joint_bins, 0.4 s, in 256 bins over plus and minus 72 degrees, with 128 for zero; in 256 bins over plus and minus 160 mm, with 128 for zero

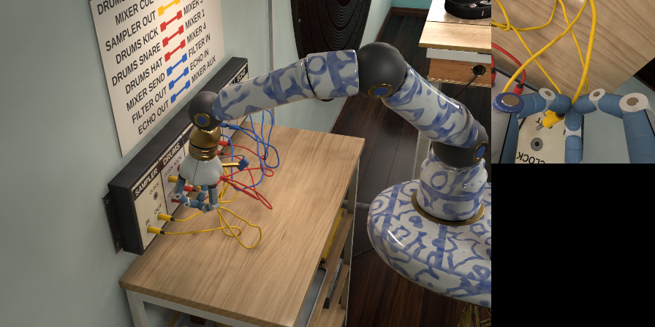R joints -56 43 -43 81 28 58 -84, 572 257 154, 19 0 -98, -8 100 -2, 0, tips 0 -10 133, 7 4 132, -4 3 133. Torso joints 582. Base. Camera 90 1079 896, 33 -76 -56, -93 -37 -5

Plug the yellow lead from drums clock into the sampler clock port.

127 128 128 129 127 126 128 0 128 128 128 128 128 128 128 128 128 128 128 128 128
